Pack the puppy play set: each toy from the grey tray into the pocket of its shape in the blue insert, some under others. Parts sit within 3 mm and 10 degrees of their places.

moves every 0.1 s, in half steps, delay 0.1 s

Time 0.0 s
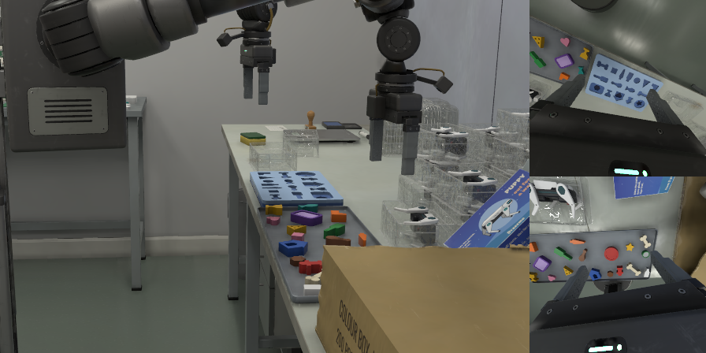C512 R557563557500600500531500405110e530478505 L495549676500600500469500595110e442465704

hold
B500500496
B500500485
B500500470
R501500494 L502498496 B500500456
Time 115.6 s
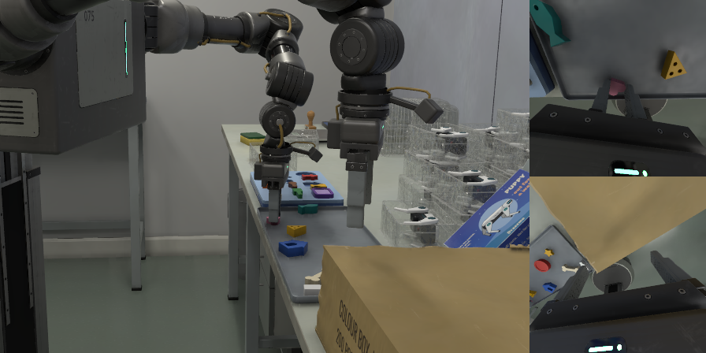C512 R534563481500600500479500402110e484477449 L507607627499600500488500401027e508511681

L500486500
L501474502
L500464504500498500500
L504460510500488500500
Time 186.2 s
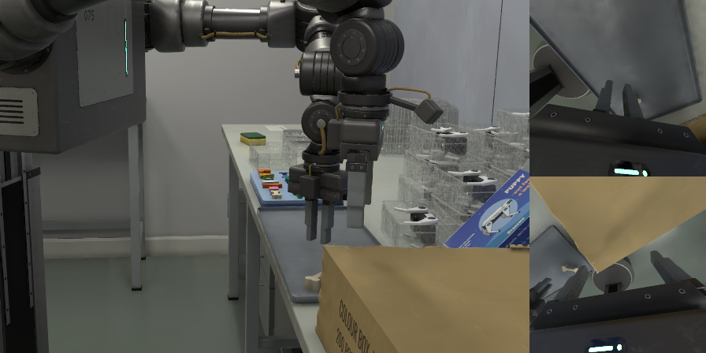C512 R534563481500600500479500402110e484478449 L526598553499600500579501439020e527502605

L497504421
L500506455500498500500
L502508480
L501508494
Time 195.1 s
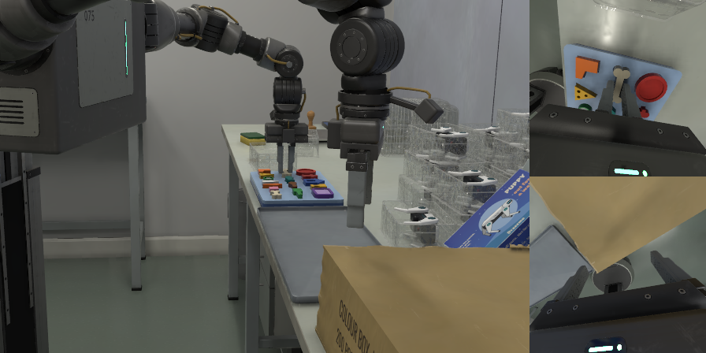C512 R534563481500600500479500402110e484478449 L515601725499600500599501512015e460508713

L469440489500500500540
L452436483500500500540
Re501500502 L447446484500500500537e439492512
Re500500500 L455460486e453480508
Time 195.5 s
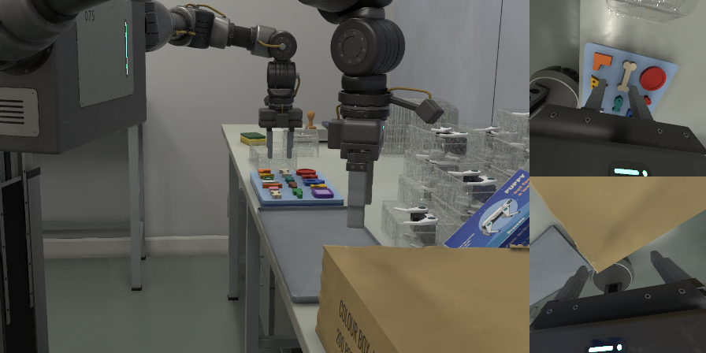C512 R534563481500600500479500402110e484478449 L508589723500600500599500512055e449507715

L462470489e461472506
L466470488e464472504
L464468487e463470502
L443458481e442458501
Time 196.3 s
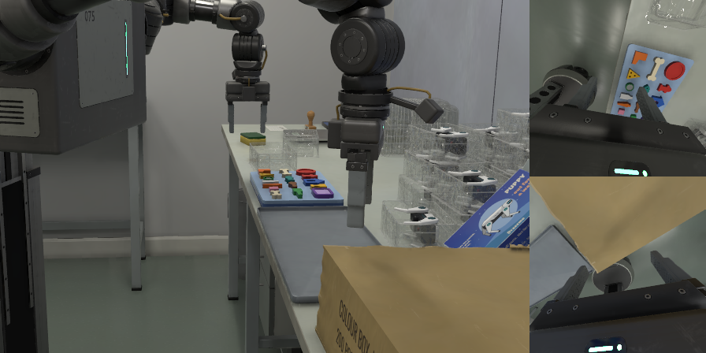C512 R534562481500600500479500402110e484478449 L485572716500600501599500513070e425486715

L455470486e461438480
L477484493e478464488
L491494496
hold
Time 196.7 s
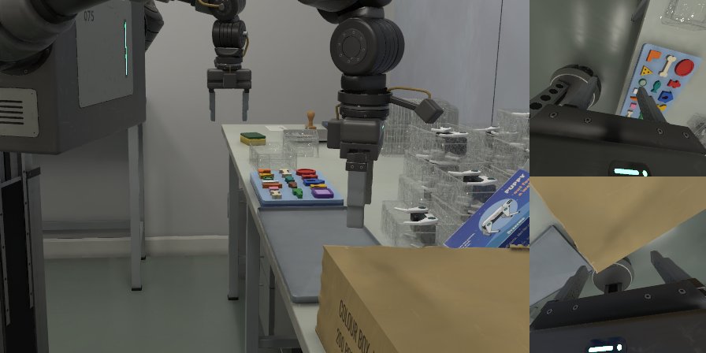C512 R534563481500600500479500402110e484478449 L477566713500600501599500512070e420478712

hold
hold
hold
hold
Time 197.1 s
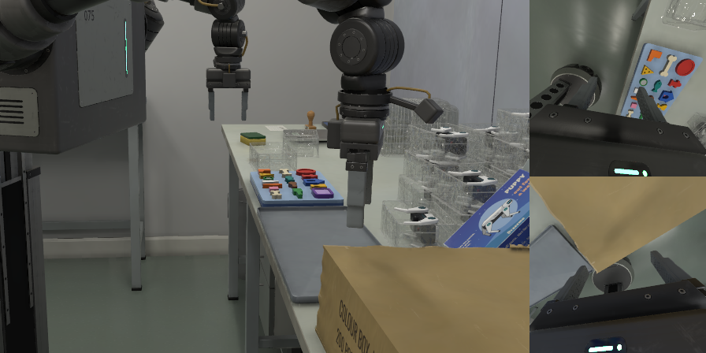C512 R534563481500600500479500402110e484478449 L477566713500600500599500512070e420478712

hold
hold
hold
hold
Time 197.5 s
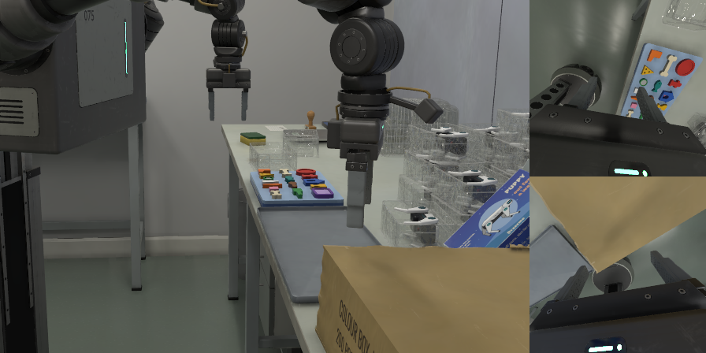C512 R534563481500600500479500402110e484478449 L477566713500600500599500512070e420478712

done
